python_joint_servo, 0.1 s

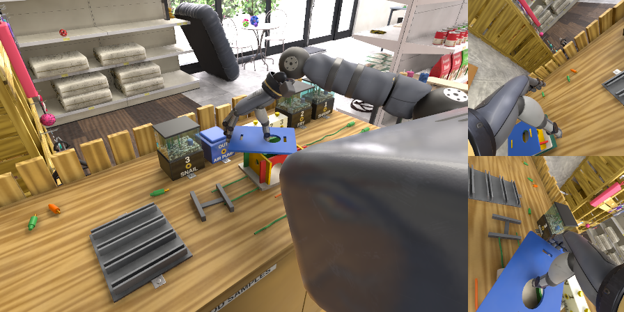R joints 114 53 -102 80 117 -65 -23, 607 -262 125, 1 1 -100, 66 75 1, 86, tips 15 -1 125, 21 100 126, 3 100 125, -13 99 121, -28 97 106. L joints 108 53 -66 84 78 -97 27, 580 339 250, 0 0 -100, -100 0 0, 96, tips 15 12 123, 21 -106 124, 4 -106 125, -13 -107 122, -28 -104 102. Torso joints 726. Camera 91 129 501, 69 -46 -56, -57 -82 -3
right.servo_j([1.992, 0.917, -1.773, 1.401, 2.046, -1.136, -0.405])
right.gripper.move(0.086)
right.move_thumb(0.015, -0.001, 0.125)
right.move_index(0.021, 0.100, 0.126)
right.move_middle(0.003, 0.100, 0.125)
right.move_ring(-0.013, 0.099, 0.121)
right.move_little(-0.028, 0.097, 0.106)
left.servo_j([1.885, 0.931, -1.157, 1.461, 1.359, -1.689, 0.477])
left.gripper.move(0.096)
left.move_thumb(0.015, 0.012, 0.123)
left.move_index(0.021, -0.106, 0.124)
left.move_middle(0.004, -0.106, 0.125)
left.move_ring(-0.013, -0.107, 0.122)
left.move_little(-0.028, -0.104, 0.102)
torso.move(0.726)

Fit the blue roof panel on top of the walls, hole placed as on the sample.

right.servo_j([1.956, 0.909, -1.734, 1.328, 2.132, -1.223, -0.628])
right.gripper.move(0.071)
right.move_thumb(0.014, 0.009, 0.126)
right.move_index(0.021, 0.096, 0.127)
right.move_middle(0.003, 0.098, 0.125)
right.move_ring(-0.012, 0.097, 0.122)
right.move_little(-0.028, 0.097, 0.107)
